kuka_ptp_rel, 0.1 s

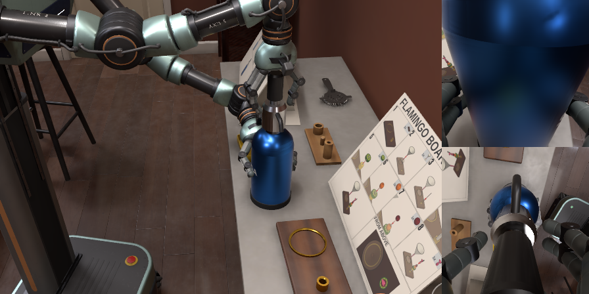R joints 70 -17 37 -6 -108 167, 672 -63 278, 0 0 -100, -89 -46 0, 62, tips 0 -41 146, 12 38 146, -12 39 146. L joints 36 -9 35 78 -52 -13, 674 -60 93, 45 -86 -26, -89 -46 0, 92, tips 0 56 146, 12 -53 147, -12 -53 147. Torso joints 795. Base. Camera 747 -961 815, -17 79 -59, 98 19 -3

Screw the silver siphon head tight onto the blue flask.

R: PTP_REL {A1 0.47, A2 -0.05, A3 -0.16, A4 0.12, A5 -0.36, A6 -9.40}
R: GRIP(62.3)
L: PTP_REL {A1 0.05, A2 0.00, A3 -0.09, A4 0.03, A5 0.01, A6 -0.03}
L: GRIP(77.5)
